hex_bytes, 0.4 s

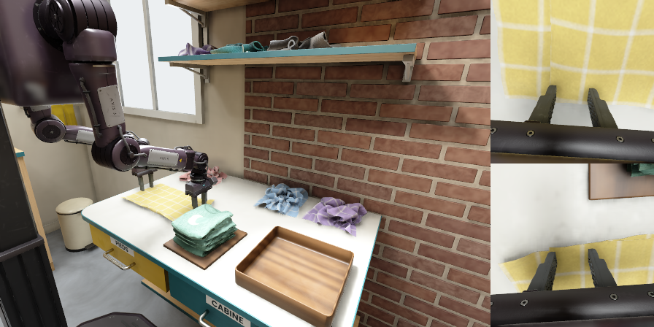R -184 512 936, 0 100 0, -55 0 -83, 42. L -482 511 1137, 0 100 0, -56 0 -83, 42. Base. Camera 530, 0 32 95, 100 -1 0

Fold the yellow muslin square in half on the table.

8077FE8218008008009E680380381B8008008009E6800800800
